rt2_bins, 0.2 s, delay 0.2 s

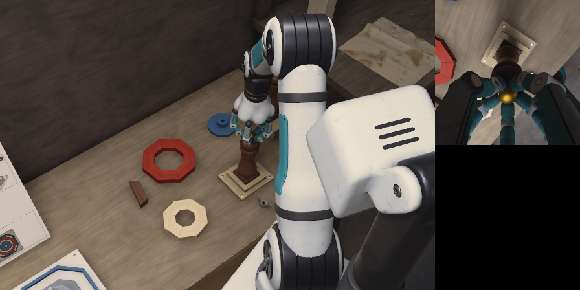R 403 -385 205, 0 0 -100, -80 60 0, 19, tips 0 -17 146, 17 -6 146, 10 15 146, -10 15 146, -17 -6 146. Base. Camera -62 455 1311, 36 -52 -77, -80 -59 3

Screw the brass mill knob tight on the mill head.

0 127 128 128 128 128 140 226 128 122 131 137 125 132 133 136 133 124 136 133 120 125 132 128 128 128
